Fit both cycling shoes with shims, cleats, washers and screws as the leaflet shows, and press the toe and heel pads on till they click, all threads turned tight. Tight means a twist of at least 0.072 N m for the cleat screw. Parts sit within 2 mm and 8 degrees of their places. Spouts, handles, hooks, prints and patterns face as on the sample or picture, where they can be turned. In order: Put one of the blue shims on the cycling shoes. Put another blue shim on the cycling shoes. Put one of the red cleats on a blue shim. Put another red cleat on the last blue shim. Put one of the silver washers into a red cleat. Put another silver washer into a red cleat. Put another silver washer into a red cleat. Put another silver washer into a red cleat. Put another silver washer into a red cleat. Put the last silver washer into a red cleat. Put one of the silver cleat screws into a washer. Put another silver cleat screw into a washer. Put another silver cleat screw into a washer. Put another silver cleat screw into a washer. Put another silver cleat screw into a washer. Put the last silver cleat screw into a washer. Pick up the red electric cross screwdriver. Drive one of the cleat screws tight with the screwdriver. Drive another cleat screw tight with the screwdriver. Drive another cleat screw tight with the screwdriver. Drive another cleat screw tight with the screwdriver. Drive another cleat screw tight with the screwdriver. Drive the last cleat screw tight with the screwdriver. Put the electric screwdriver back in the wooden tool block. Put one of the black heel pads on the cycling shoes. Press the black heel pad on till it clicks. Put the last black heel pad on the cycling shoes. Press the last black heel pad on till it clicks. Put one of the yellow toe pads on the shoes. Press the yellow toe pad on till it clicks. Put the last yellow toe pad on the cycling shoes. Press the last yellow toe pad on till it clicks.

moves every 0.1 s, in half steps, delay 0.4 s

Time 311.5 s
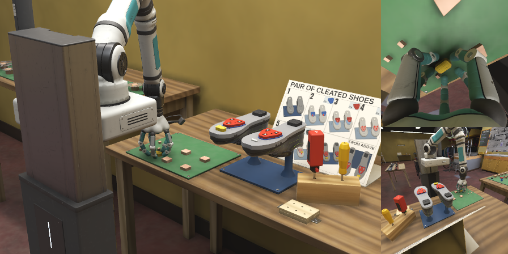C520 R465698719500600500428500430044t500470647i530490646m518524647r482525647l471491647e456539687

Rt500501500i496501498m498498499r501498499l504501498
Rt500504498i491502495m496494496r504495496l509502495
Rt500507496i485504494m494491494r507491494l514504493
Rt500509495i483505492m493490493r508489493l516505492
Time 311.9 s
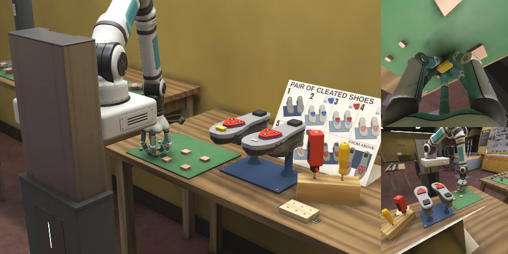C520 R465697719500600500428500430026t500479647i525493648m512517647r487517648l476493649e456538686

Rt500508496m494491495r506490494
Ri484504493m495491495r504491495l515504493
Rm496491495
hold
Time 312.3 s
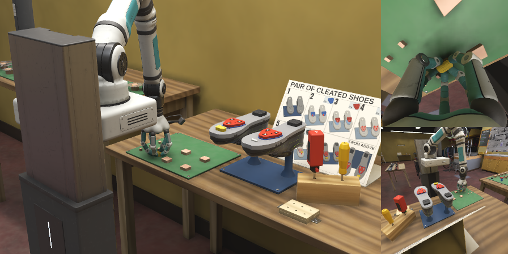C520 R465698719500600500428500430020t500481646i524493647m509514645r490516646l477493647e456538687

hold
R500488497
R499472496
R501442490501506501500m497491496r503492496
R504418484500514500500
R507404476500532500500
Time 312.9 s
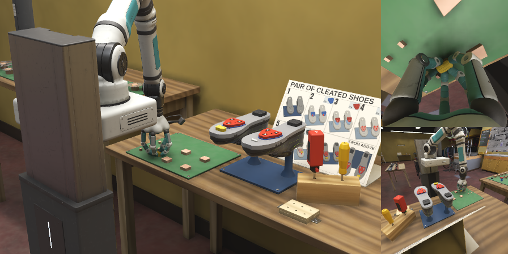C520 R465698719500600500428500430020t500481646i524493647m509514645r490515645l477493647e456538687

R508404469500548500500
R510410467499558501500t500508496i483503492m498491495l516504493
R510418467499562501500
R513424465500562500500
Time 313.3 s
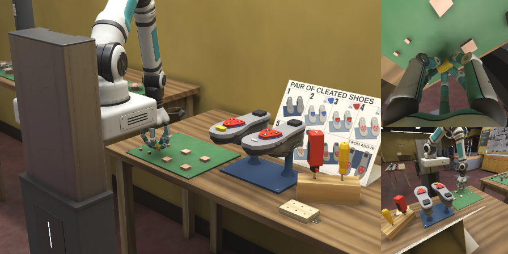C520 R465684717500600500423500436020t500481646i524493647m509514646r489515646l477493647e455525677

R517426460500562500500
R524432456499562501500m498491496r502492496
R534438452499562501500
R544448450499562499500
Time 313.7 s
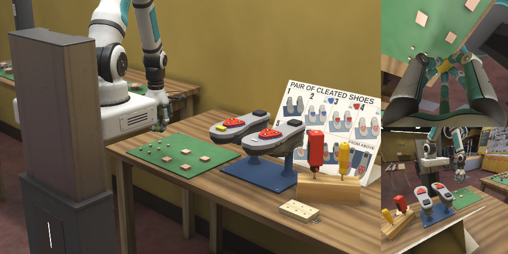C520 R467666710500600500403500474020t500481646i524493647m510514645r490515645l477493647e453512661

R549456448499562499500
R555464445500562500500
R559470443500562500500
R562478443497560500500
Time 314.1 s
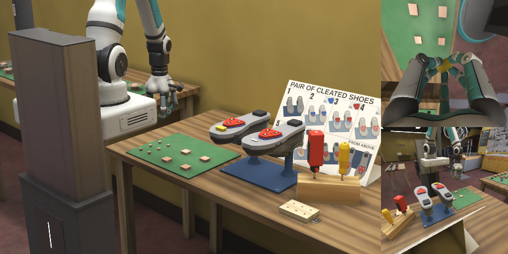C520 R473652701499600501402499520020t500481646i524493647m510514646r489515646l477493647e452504646

R562482446499560499500t500509495r501492497l516504492
R563486445499562499500
R565488446500562500500
R566492445500562500500
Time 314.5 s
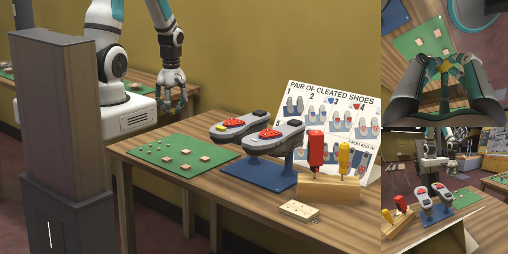C520 R483645691499600501418499557020t500481646i524493647m510514646r489515646l477493647e452501638

R568494446499562499500
R566496447499562499500i482503491m499491496
R566498447499562499500
R566498447499562499500
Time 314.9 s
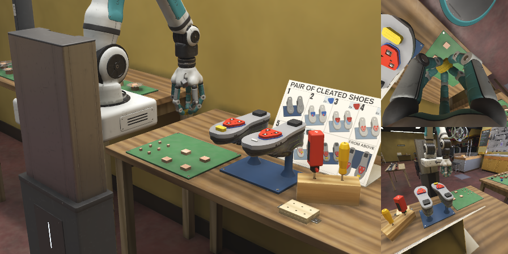C520 R497642680499600501452499588021t500481646i524493647m510514646r489515646l477493647e454500632

R566498447499560499500
R568500446500560500500
R568500446500562500500
R568500446499562499500
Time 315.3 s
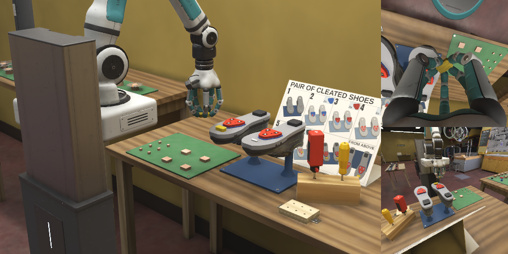C520 R511641669500600500497500600021t500481646i524493647m510514646r489515646l477493647e459501629

R568502446499560499500
R573504443499554499500
R578504439499544499500
R566506447500528500500m500492497r501492497
